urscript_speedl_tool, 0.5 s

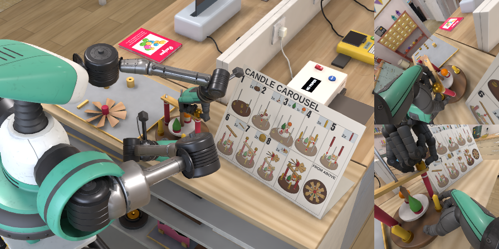R -35 1248 1262, 15 65 75, 98 -2 -18, 49, tips 23 4 125, 20 92 126, 6 44 72, -10 40 65, -21 39 59. L 22 1138 1281, 0 100 0, 69 0 -73, 18, tips 16 -24 107, 17 -69 107, 6 -44 74, -10 -40 66, -21 -40 59. Base. Camera 1277, 0 68 74, 100 1 0

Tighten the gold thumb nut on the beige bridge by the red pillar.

speedl(in_tool([0.000, 0.000, 0.000, 0.00, 0.00, 0.00]), a=5) # right
rq_move(122) # right
set_thumb([0.000, 0.000, 0.000]) # right
set_index([0.000, 0.000, 0.000]) # right
set_middle([0.000, 0.000, 0.000]) # right
set_ring([0.000, 0.000, 0.000]) # right
set_little([0.000, 0.000, 0.000]) # right
speedl(in_tool([0.003, -0.001, -0.001, 0.00, -0.01, 1.04]), a=5) # left
rq_move(255) # left
set_thumb([0.002, -0.018, -0.006]) # left
set_index([0.005, 0.016, -0.008]) # left
set_middle([0.000, 0.000, -0.006]) # left
set_ring([0.000, 0.000, -0.006]) # left
set_little([0.001, 0.000, -0.005]) # left
set_base([0.000, 0.000, 0.000])
